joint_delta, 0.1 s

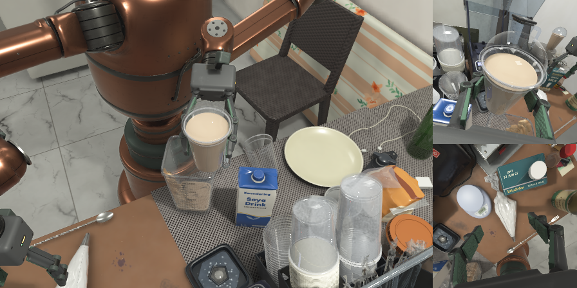R joints 119 135 -111 107 96 -94 54, 291 -728 228, 0 -1 -100, -87 -50 0, 103. L joints 101 19 -86 114 17 -48 -91, 458 -362 327, 39 -84 -37, -91 -42 0, 76. Torso joints 328. Camera 710 -765 894, -32 56 -76, 87 50 0

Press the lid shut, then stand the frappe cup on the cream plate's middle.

R500500500501499500501500 L490587499535510524489498
